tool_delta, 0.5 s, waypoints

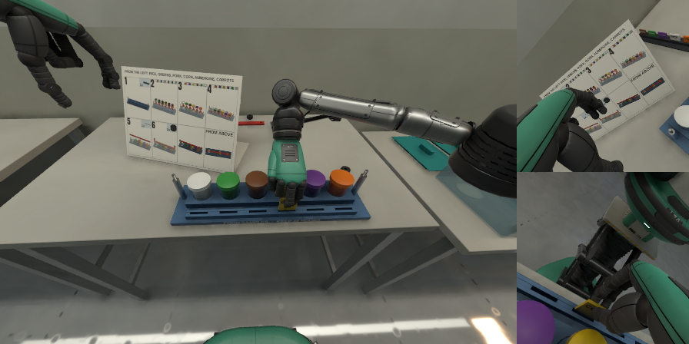R 76 326 249, 0 100 -5, -1 -5 -100, 0, tips 15 39 124, 25 53 126, 6 54 125, -10 42 56, -22 41 51. L -286 103 307, -1 100 0, -23 0 -97, 70, tips 14 -4 124, 23 -89 125, 6 -89 125, -10 -40 66, -21 -39 60. Base. Head -2 34. Camera 412, 0 69 72, 100 -1 0

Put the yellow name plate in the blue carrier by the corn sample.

R501499521502500500500t502518493i497491496m500491496r500500500l500500500 L500500500500500500501t500501500i500500500m500500500r500500499l500500500 B500500500 E501499
